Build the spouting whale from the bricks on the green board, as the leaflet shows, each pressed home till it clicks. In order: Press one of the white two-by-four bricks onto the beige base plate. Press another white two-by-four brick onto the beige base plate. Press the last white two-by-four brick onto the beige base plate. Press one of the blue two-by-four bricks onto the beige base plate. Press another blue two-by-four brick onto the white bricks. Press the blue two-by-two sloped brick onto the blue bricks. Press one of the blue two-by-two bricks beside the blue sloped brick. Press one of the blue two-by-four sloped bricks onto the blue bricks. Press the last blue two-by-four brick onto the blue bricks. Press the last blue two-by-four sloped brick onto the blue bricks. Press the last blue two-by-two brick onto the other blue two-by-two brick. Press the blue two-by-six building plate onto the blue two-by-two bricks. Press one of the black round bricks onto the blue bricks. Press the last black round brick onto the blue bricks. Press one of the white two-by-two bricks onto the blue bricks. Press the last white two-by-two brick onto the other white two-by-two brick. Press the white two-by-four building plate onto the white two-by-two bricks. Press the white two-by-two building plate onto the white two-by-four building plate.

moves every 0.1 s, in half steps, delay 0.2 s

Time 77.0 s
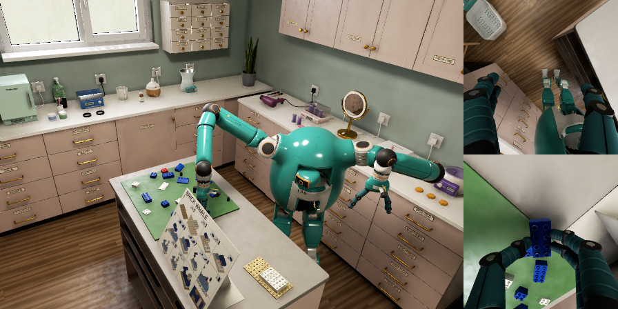C530 R480758554499600496479496402025t500479645i512522646m488522646e483659621 L652711517500600501400500507126t500575645i512426647m488426647e717680541

R589500405498530499500
R590500403500530500500e485644396
R591500405500530500500
R594500404500528500500
R593500406500528500500
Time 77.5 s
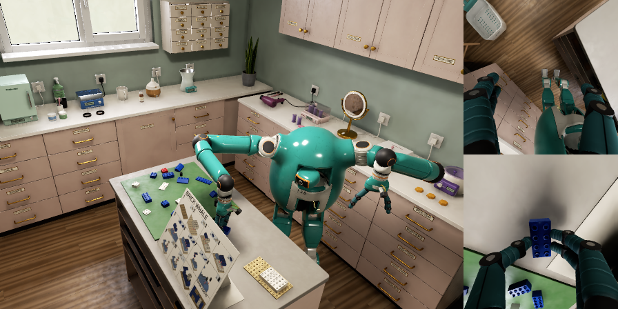C530 R505758529498600496454496412025t500479645i512522646m488522646e473692602 L652711517500600500400500507126t500575645i512426647m488426647e717680541

R593500403499528502500
R590502406499528502500
R590504409500528500500
R580508418500524500500
R564516433499520502500
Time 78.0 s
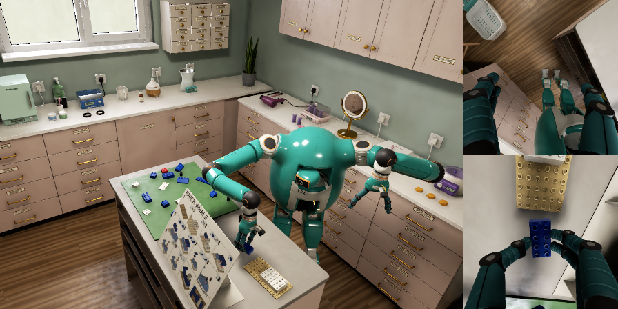C530 R529758503497600497432496427025t500479645i512522646m488522646e487711568 L652711517500600501400500507126t500575645i512426647m488426647e717680541

R541524459497512500500
R519528482497506500500
R505526494
R500520500
R500514500
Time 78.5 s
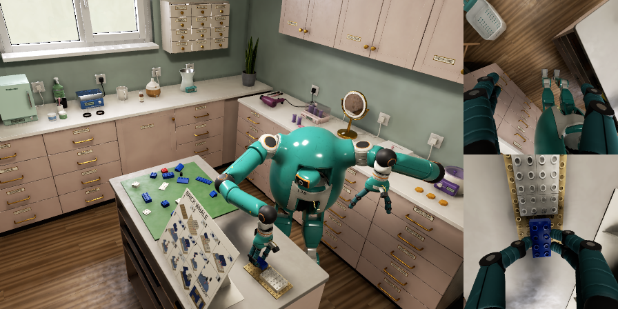C530 R541764490496600498423496437025t500479645i512522646m488522646e502715553 L652711517500600501400500507126t500575645i512426647m488426647e717680541

R500508500
R500504500
hold
hold
hold
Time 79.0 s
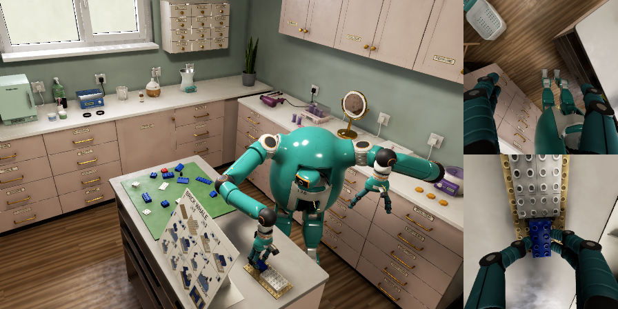C530 R541766490496600497423495437025t500479645i512522646m488522646e503717554 L652711517500600501400500507126t500575645i512426647m488426647e717680541

hold
Rt500522491i500480493m500480493
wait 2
Re496484499
Re491466498
Re490456496
Re493454496
Re494454498
Re497454497
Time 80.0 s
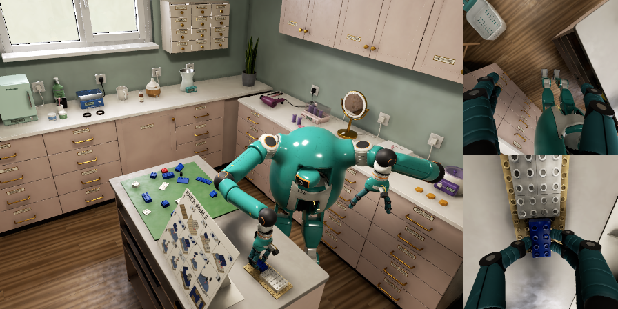C530 R541766490496600497423495437025t500479645i512521646m488521646e501711553 L652711517500600501400500507126t500575645i512426647m488426647e717680541

Re500454497
Re501456496
Re503466497
R499502502
hold
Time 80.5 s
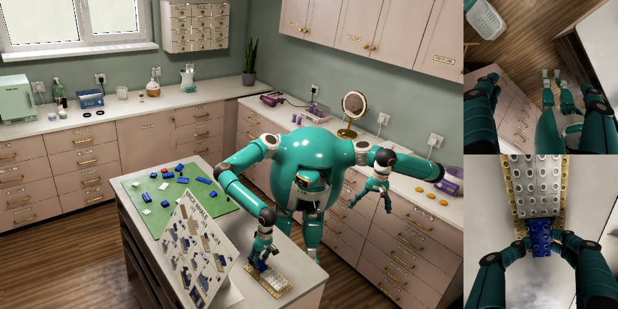C530 R541766490496600497423495437025t500479645i512521646m488521646e501699552 L652711517500600501400500507126t500575645i512426647m488426647e717680541

hold
hold
hold
R501502498
R503506497497500503500
R503508497
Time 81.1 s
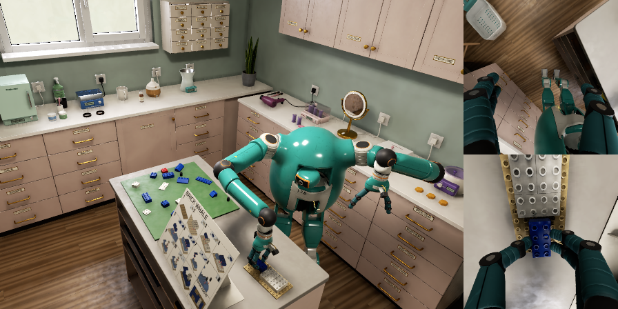C530 R541766490496600497423495437025t500479645i512521646m488521646e501697552 L652711517500600501400500507126t500575645i512426647m488426647e717680541

R504508498
R501508498
R500510500
R499516502
R499524504
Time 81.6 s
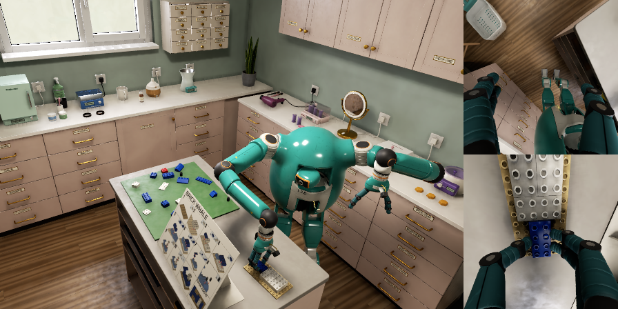C530 R542768489495600496423493437025t500479645i512521646m488521646e501698552 L652711517500600501400500507126t500575645i512426647m488426647e717680541

R499532504503500500500
R498538506504500501500t500523490i500482494m500482494
hold
R496532505
hold
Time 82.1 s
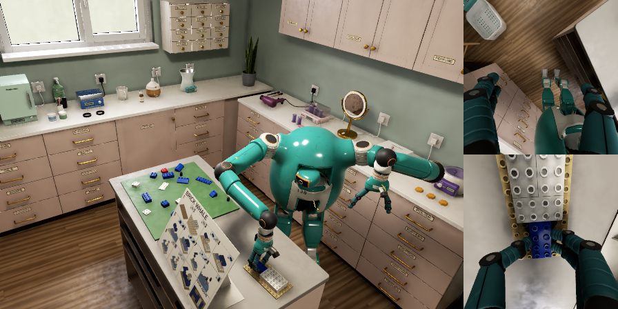C530 R542770489495600495423493437025t500479644i512522646m488522646e502699552 L652711518500600501400500507126t500575645i512426647m488426647e717680541

hold
R496518502t500516494i500485495m500485495
R497506500500500500500t500506499i500495499m500495499
R497500500t500499500i500501500m500501500
R497496500t500498500i500502500m500502500
R497494500t500497500i500503500m500503500
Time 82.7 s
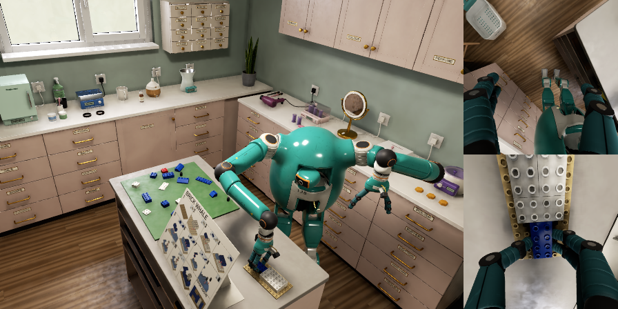C530 R542770490495600496423494437026t500480644i512523646m488523646e501699552 L652712517500600501400500507126t500575645i512426647m488426647e717680541

R500490500t500497500i500504500m500504500
R500474500t500486501i500511500m500511500
R496456505
R475444526500502500500e472462526
R448446553e448458550
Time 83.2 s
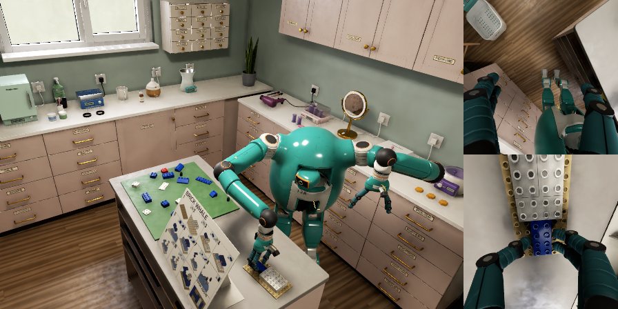C530 R542767490495600496423493437037t500474644i512528646m488528646e501698552 L652711517500600500400500507126t500575645i512426647m488426647e717680541

R426464576501502498500e430466577
R413488591501504498500e427474596
R407498597
R407502597503504500500
R407504597
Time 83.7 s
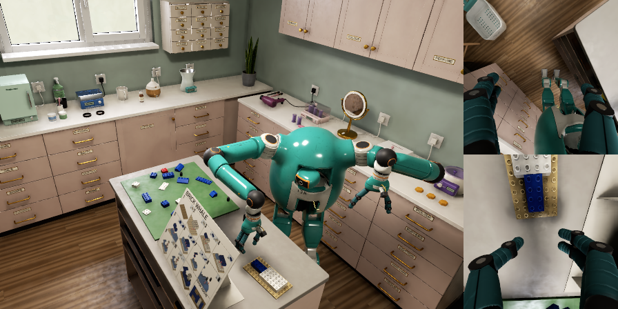C530 R527756505495600495422493438055t500464645i512536646m488536646e487689568 L652711517500600500400500507126t500575645i512426647m488426647e717680541

R407500597503502500500
R409500598501504498500
R409500595
R404500594503504500500
R401502589
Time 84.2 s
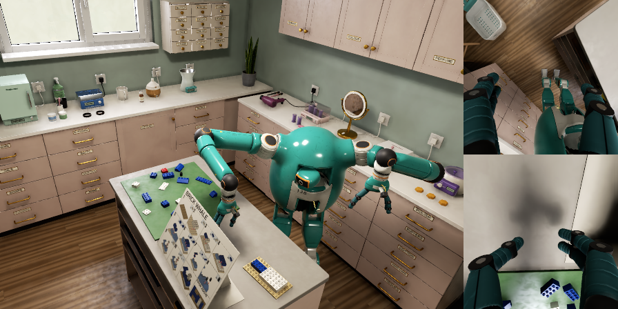C530 R502756532496600496420494441055t500464645i512536646m488536646e475680601 L652711517500600501400500507126t500575645i512426647m488426647e717680541

R397502585500504500500
R392500581e519472578
R389500573500502500500
R387500566501504498500
R382500565
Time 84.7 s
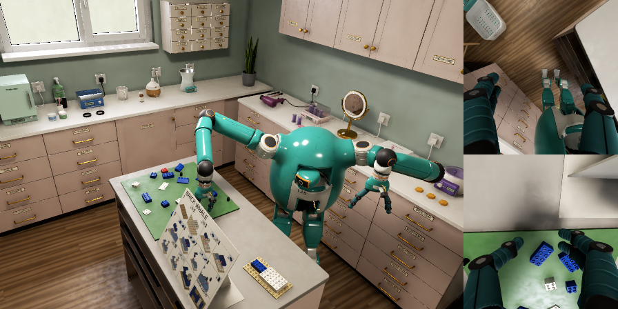C530 R475756556496600496418494443055t500464645i512536646m488536646e479669627 L652711517500600501400500507126t500575645i512426647m488426647e717680541

R379500562502502501500
R379500562502502501500
R381502560502504501500
R382502559
R382500559500502500500
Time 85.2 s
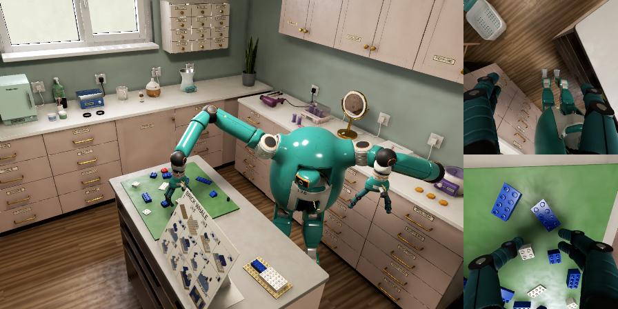C530 R446756572496600497417495445055t500464645i512536646m488536646e481667633 L652711517500600501400500507126t500575645i512426647m488426647e717680541

R385500556500502500500
R390504556500504503500
R408508547
R430508534
R456512520
